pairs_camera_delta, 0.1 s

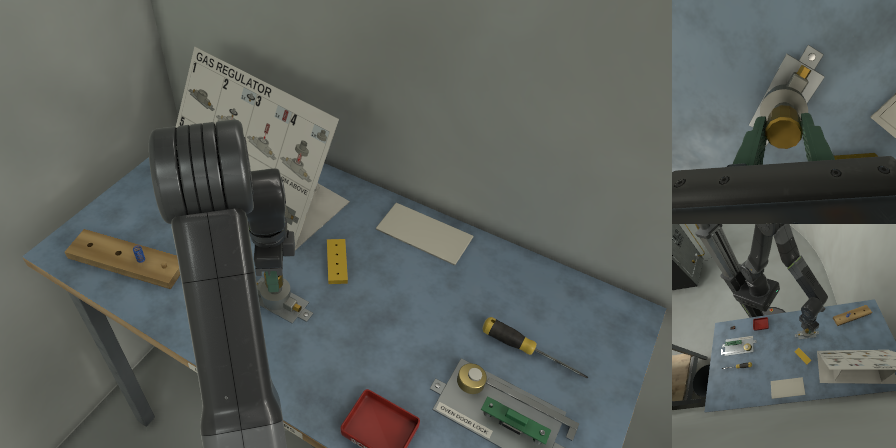R -120 102 1178, 0 68 73, -4 -73 68, 35. Base. Camera 1010, 0 -68 -73

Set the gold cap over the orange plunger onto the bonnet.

position x=+0 y=+0 z=-1 rotation rx=+0.0 ry=+18.2 rz=+19.6 grip=-35 | base forward=+0 left=+0 turn_left=+0.0
